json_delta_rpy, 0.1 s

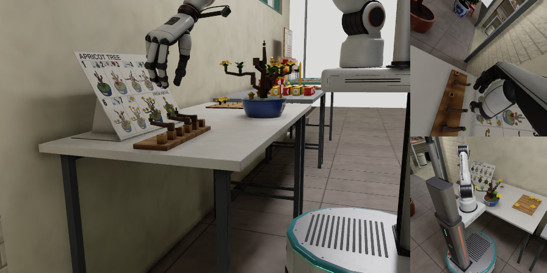R 574 557 916, 15 -7 -99, 30 95 -2, 37, tips 21 37 176, 34 95 178, 9 96 178, -14 57 94, -31 55 85. Base. Camera 70 1471 945, 39 -90 -19, -92 -39 -2

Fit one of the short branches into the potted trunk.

{"arm": {"position": {"x": -0.5, "y": 14.4, "z": -11.8}, "rotation": {"roll": 0.0, "pitch": -0.4, "yaw": 3.9}}}
